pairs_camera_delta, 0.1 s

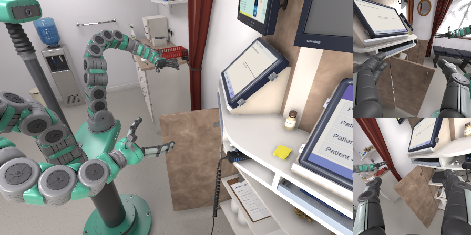R -78 54 669, 59 -43 69, 76 57 -29, 126, tips 0 -75 146, 12 74 147, -12 74 147. L -51 -297 1183, 45 54 -71, -89 28 -36, 110, tips 0 64 146, 12 -63 147, -12 -63 147. Camera 878, -8 -83 -55

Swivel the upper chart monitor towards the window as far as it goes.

R: position x=+0 y=+0 z=+0 | L: position x=+22 y=+11 z=-43 rotation rx=+1.6 ry=-1.7 rz=-1.3 grip=-16 thumb thumb_x=+0 thumb_y=-7 thumb_z=+0 index index_x=+0 index_y=+11 index_z=+0 middle middle_x=+0 middle_y=+11 middle_z=+0
